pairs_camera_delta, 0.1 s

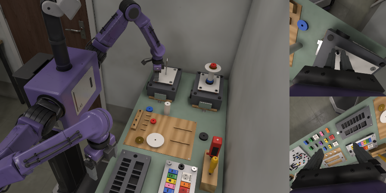R -140 231 820, -1 75 67, 55 -55 63, 94. L 77 -124 1597, -1 76 65, -2 -65 76, 19. Base. Camera 1092, 1 -75 -66

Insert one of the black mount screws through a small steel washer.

R: position x=+0 y=+0 z=+0 | L: position x=+0 y=-2 z=-1 rotation rx=+0.0 ry=+0.0 rz=-0.1 | base forward=+0 left=+0 turn_left=+0.0
